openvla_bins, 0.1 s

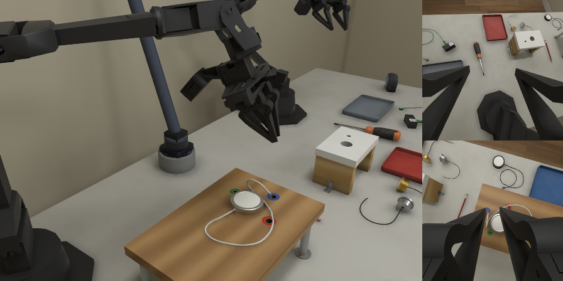R 100 -12 624, 41 87 29, -33 44 -84, 20. L 380 -343 1137, 29 95 -11, -80 17 -57, 66. Camera 540, 0 -88 -47

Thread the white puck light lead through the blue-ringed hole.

done
